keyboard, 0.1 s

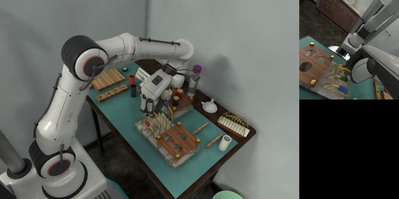R 50 664 618, -2 100 -2, -78 -3 -62, 7, tips 21 51 176, 33 79 178, 10 79 178, -15 61 79, -31 60 72. Base. Camera 808, 3 69 73, 100 -5 0

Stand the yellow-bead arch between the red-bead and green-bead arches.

> f1 x7 middle 0 1 1
